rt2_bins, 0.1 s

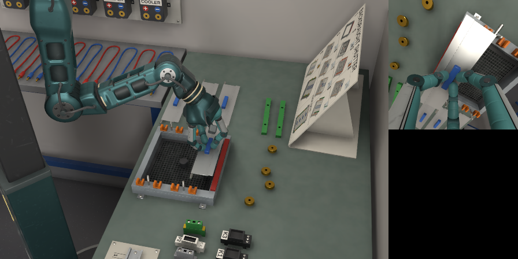R 333 -161 104, 6 -6 -100, -68 73 -8, 14, tips 0 -18 152, 12 7 150, -12 7 150. Base. Camera -215 -991 1022, 40 64 -66, 83 -55 -4

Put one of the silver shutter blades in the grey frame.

0 128 127 124 128 127 127 255 128 128 128 128 128 128 128 128 128 128 128 128
